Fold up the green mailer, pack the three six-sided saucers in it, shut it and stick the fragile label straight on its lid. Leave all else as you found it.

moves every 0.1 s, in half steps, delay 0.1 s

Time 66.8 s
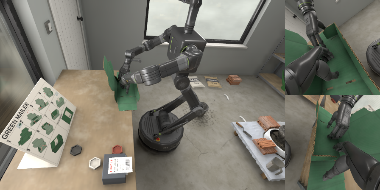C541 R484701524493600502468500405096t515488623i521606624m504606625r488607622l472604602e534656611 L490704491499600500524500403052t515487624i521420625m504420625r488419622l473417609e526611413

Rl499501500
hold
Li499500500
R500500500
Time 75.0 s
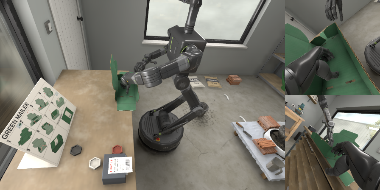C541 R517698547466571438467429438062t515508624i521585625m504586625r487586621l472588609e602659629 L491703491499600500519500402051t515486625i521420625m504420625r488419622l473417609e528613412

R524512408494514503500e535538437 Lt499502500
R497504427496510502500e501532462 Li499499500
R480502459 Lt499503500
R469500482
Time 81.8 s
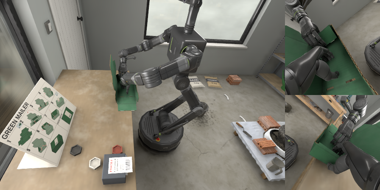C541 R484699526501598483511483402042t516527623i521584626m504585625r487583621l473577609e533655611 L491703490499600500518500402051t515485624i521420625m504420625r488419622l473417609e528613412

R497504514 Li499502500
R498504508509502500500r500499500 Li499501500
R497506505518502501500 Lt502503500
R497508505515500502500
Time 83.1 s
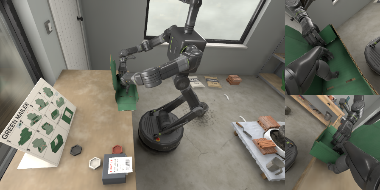C541 R484700527503597477511477403041t516527623i521584626m504584626r488583621l473577609e534656612 L491703490499600500518500402050t515485624i521420625m504420625r488419622l473417609e527613412

hold
R499500506506502501500t500501500 Lt501505500
R498502503515500502500t500503500i499492499m500495499
R497504501520500502500i499491499
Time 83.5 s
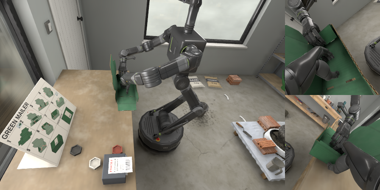C541 R484700528503597475511475404041t516528623i521583626m504584625r488583621l473578609e535656612 L491703490499600500518500402050t515485624i521420625m504420625r488419622l473417609e527613412

R497506501521500503500t500503500r500499500 Lt501505501i500498501
R498508503515502502500m500496500r500499500
R499508506509502500500r500499500 Lm499500500
Rr500499500
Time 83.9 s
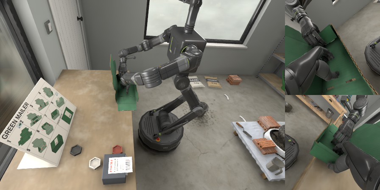C541 R484699527501599487511487401037t516530623i521581625m504582625r488582621l473577609e531654611 L491703491499600501518501402050t515486624i521421626m504420625r488419622l473417609e528613412

R499508506503500499500
Rr500499500 Lt501506500i501497500
R499510502
R499510497r500499500
R499508493t500502499i500494500r500499500 Li501496500
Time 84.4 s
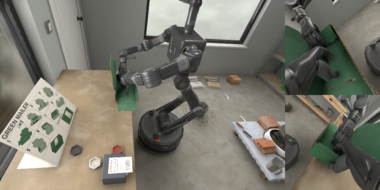C541 R484700527501599487511487401036t515529623i521580625m504581625r488581621l473577609e531654610 L491703491499600501518501402051t515486624i521421626m504420625r488419622l473417609e528613412

R500508491i500495500m500498500r500499500 L506516497
Rt501506498r500499500 L509496496501488498500t501505501
Rt501510498i500495500m500498500r500498500 L514470496501474498500e498444496
Rt501512497e496496500 L513446501502468501500t501501501i500499500e500428496
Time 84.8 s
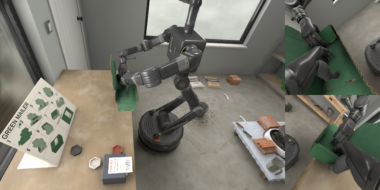C541 R483700526501599488511488401038t516526623i521579625m504580625r488580621l473577609e531654610 L492703490500600500524500403057t516490625i522417626m504420625r488419622l473417609e527608411

Rt500511498 L514438503502468501500t499497500i499502500e510444487
Rt500509498r500498500 L515440506501468498500t499496500e521478475
R502506497 L515446511502466501500e527510465
Rr500499500 L516456516502464504500t500498499
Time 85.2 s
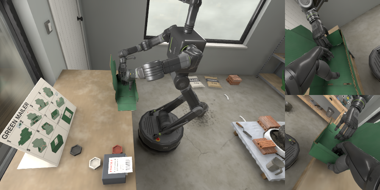C541 R483700526501599488511488401037t516528623i521579625m504580625r488579621l473577609e530653610 L494692491500600501543501410055t515489625i521418626m504420625r488419622l473417609e530601408

L520468525506462506500
Rr500499500 L517472530507462508500i500501500
L520484534507462508500
L521486537507462508500
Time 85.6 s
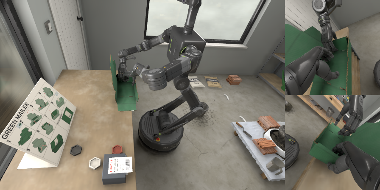C541 R483700526501599488511488401036t516527623i521578625m504580625r488578622l473577609e530654610 L498684496495600504565506424052t515487624i521419626m504420625r488419622l473417609e534611403

L521486540508464509500
L521488540508464509500
L521488540507464508500
L519490543507462508500e471546564
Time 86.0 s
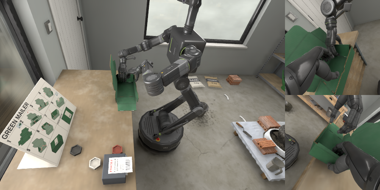C541 R483700526501599488511488401036t516527623i521578625m504580625r488578622l473577609e530654610 L502681505486599507584515448052t515487624i521420626m504420625r488419622l473417609e530626411

L513496554505462507500
L508504567502462505500
L504514583501462503500
L498518584500466500500e475548630
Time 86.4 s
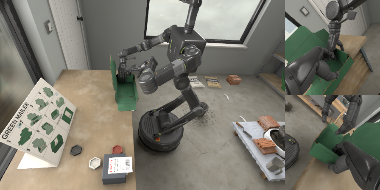C541 R483700526501599488511488401036t516527623i521578625m504579625r488578622l473577609e530653610 L504681517480598506594521474052t515487624i521420626m504420625r488419622l473417609e523638433

L499522555500480500500e489528585
L500522516
L502522497
L501518494500500500500
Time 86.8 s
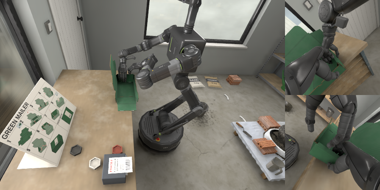C541 R483700526501599488511488401036t516528623i521579625m504580625r488578622l473577609e530653610 L504685527480598503597521486052t515487624i521420626m504420625r488419622l473417609e522641444

L500518496
L500522496
L502524492
L501524489i501500500
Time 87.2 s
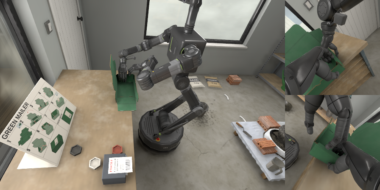C541 R483700526501599488511488401036t515528623i521578625m504580625r488578622l473577609e530653610 L504687527477597504596523486052t515487624i520419625m504420625r488419622l473417609e523643443

L499526486
L498526487
L498526492i500502501
L497526498i499503501
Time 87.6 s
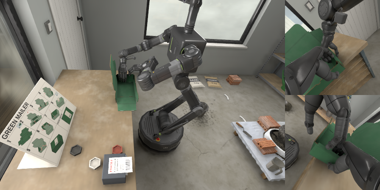C541 R483700526501599488511488401036t515528623i521578625m504580625r488578622l473577609e530653610 L504687526476597505596524486053t515487624i522418624m504420625r488419622l473417609e524643442

L496526502
L496526502i500503501
L498526496i501503502
L500526488i501503502
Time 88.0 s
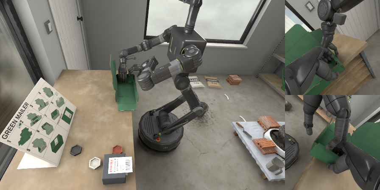C541 R483700526501599488511488401036t515528623i521578625m504579625r488578622l473577609e530653610 L504687527476597505596525487052t515487624i520419624m504420625r488419622l473417609e523644444

L500526484e501498489
L500528484i501503501
hold
hold
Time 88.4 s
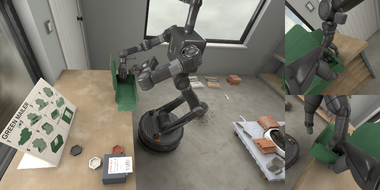C541 R483700526501599488511488401036t515528623i521578625m504580625r488578622l473577609e530654610 L504687526475597506596525486053t515487624i522418626m504420625r488419622l473417609e523643442

R502502497m500498500 L497524489i499505500
R506492494498500499500t501504499i500498500m500499500 L497500494
R508482491497500498500t501500500i500501500m500501500r500501500 L496470495i499506500
R506474490492500498500t500499500l500501500 L497436485497498494500i499505500e485466494
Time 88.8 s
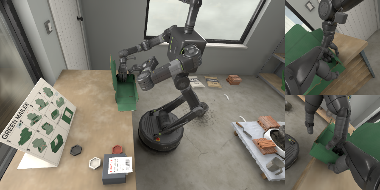C541 R484700525501599488511488401036t515528623i521579625m504580625r488578622l473577609e530654610 L504686526478597504596523486051t515487624i522421626m504420625r488419622l473417609e523642442

R504470493487500499500t499498500i500501500m500502500r500502500l500502500 L500412468498498499500i499499500e485454478
R505472496484500500500t499498500i500502500m500502500r500503500l500503500 L495410456499496502500i500497499e488452468
R504476498487500499500t500498500i500503500m500503500r500504500l500504500 L489412455501492503500e491456467
R501484498489500499500t500488500i500506500m500506500r500505500l500506500 L482414455500490504500e492456470
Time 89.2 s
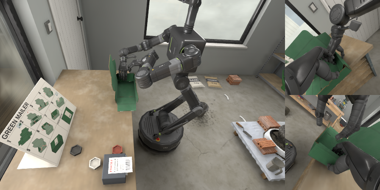C541 R484694524502598478510478403043t515523624i521582625m504582625r488581622l473580609e532654612 L503669519478597503597522489051t515487624i521422625m504420625r488419622l473417609e520632437

R501494498494500499500t500486500i500505500r500502500 L477416455500490504500i500499500e494454469
R503498499497500505500t500487500i500505500 L473418455500490504500e497454469
R503500499500500509500t500495500 L468416455500490504500e499454469
R504500500499500511500t500500501i500501500 L460420457500490504500e501454470
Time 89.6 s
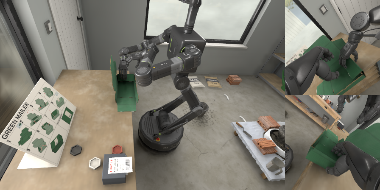C541 R484693524501597474511474404061t515511624i521588625m504587625r488584622l473585609e533654612 L498654511475597502597525495052t515487624i521420625m504420625r488419622l473417609e519625432

R504500498498500512500i500498500 L450426463500492504500e502456471
R504500498498500512500 L440432468501492503500e502460476
R503500499500500512500m500499500 L432438471500494500500e503464483
R502500501500500512500i500498500m500498500 L422454475500496500500e503472486
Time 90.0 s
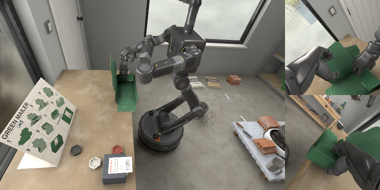C541 R484693523492596473513474404062t515511625i521588625m504588625r488584622l473585609e535655615 L485637502473596500596527502052t515487624i521420625m504420625r488419622l473417609e520614425

R503500499499500511500m500497500 L413468476499496502500e503480490
R503500499498500508500m500496500 L408488480e501492498
R503500499i500498500 L414502486e499500502
L445524492
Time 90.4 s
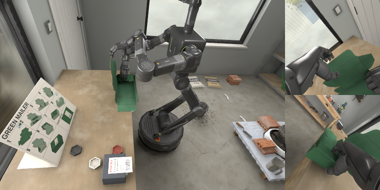C541 R484693523486595472515474404060t515511625i521587625m504585625r488584622l473585609e537655616 L467632498473596499596527504052t515487624i521420625m504420625r488419622l473417609e520611424

Rm500498500 L480544498
L503554502
L511552501
Rm500498500 L527532501
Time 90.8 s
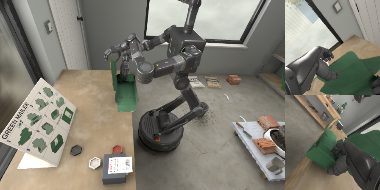C541 R484693523486595472515474405059t515511625i521586625m504584625r488584622l473585609e537655616 L462639498473596499596527503052t515487624i521420625m504420625r488419622l473417609e521616424

Ri500498501 L544512504
L553500507e503500495
L556498506
L554498505
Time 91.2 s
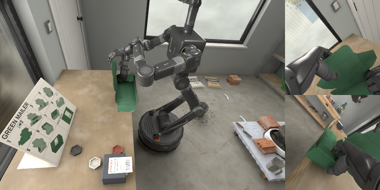C541 R484693523486595472515474404058t515511625i521585626m504582625r488584622l473585609e537655616 L471644499472596499596528503052t515487624i521420625m504420625r488419622l473417609e522619423

Ri500500499m500501500 L553500504
Ri500501500 L554498505
Ri500501500 L550498505
Ri500501500 L533498503
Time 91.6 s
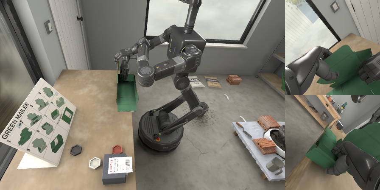C541 R484693523486595472515474405058t515511625i521586626m504583625r488584622l473585609e537655616 L482644500472596499596528503052t515487624i521420625m504420625r488419622l473417609e522620424

hold
L504500500
hold
hold
